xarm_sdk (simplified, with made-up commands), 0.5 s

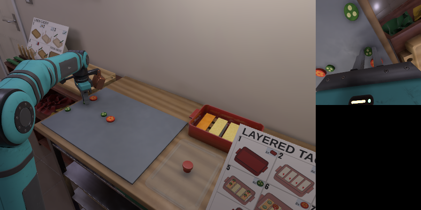R 417 564 21, 0 0 -100, -1 100 0, 22. Camera 208 -360 620, 48 67 -57, 82 -56 3
arm.set_servo_cartesian([417.4, 563.6, 21.4, -179.8, -0.2, -179.3])
arm.set_gripper_position(174)

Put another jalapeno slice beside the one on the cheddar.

arm.set_servo_cartesian([421.9, 556.6, 73.0, -179.8, -0.1, -179.3])
arm.set_gripper_position(154)
